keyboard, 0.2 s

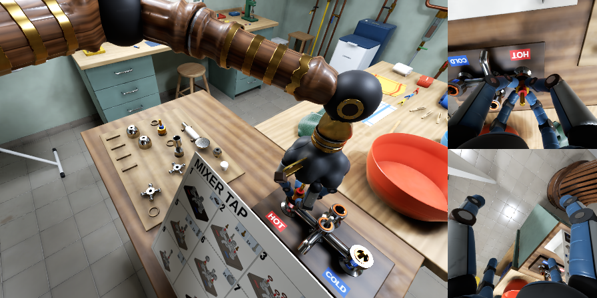R 298 246 -368, 0 100 0, -41 0 91, 195, tips 0 -110 179, 109 0 179, 0 109 179, -109 0 179. L 211 456 296, 1 100 1, -98 0 21, 24, tips 0 21 178, 23 -2 178, 0 -23 179, -24 -2 178. Base. Camera 569, 3 71 70, 100 -4 0

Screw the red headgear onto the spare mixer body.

L> x15 thumb 0 2 0 middle 1 -1 0 ring -1 -1 0
